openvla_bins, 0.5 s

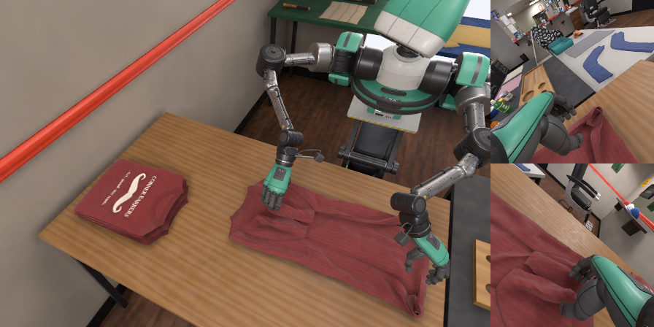R 119 126 1054, 2 67 74, -43 68 -59, 51, tips 15 13 125, 21 79 125, 4 79 125, -12 79 122, -28 81 109. L 477 301 841, -5 79 61, -81 -39 43, 36, tips 15 -21 124, 21 -73 125, 4 -73 125, -13 -73 121, -28 -75 109. Base. Camera 1746, -3 -67 -74

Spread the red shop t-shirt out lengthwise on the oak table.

128 143 143 126 127 126 124 128 128 128 128 128 128 128 126 128 128 128 128 128 128 128 128 128 128 128 128 128 97 128 128 128 128 128 128 128 128 128 128 128 128 128 128 128 128 128 128
